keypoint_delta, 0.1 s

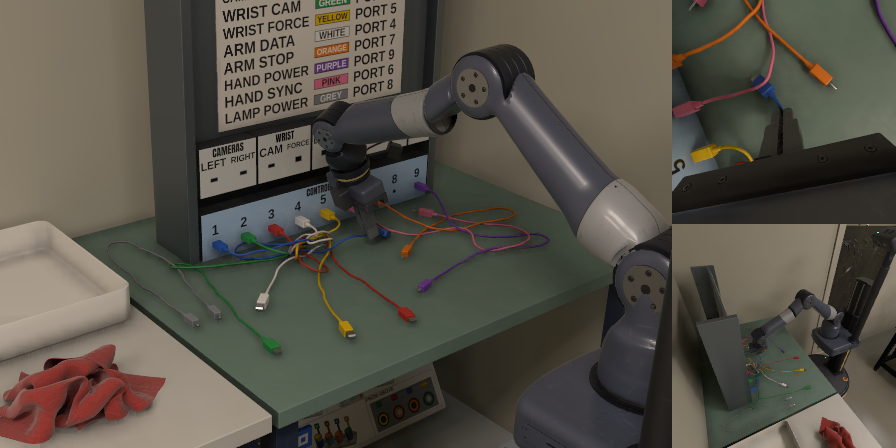R 79 758 1687, 28 94 20, 58 0 -82, 3. Base. Camera 795, 1 40 91, 100 -2 0

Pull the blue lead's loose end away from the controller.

R486499466503501496498501503 B500500500
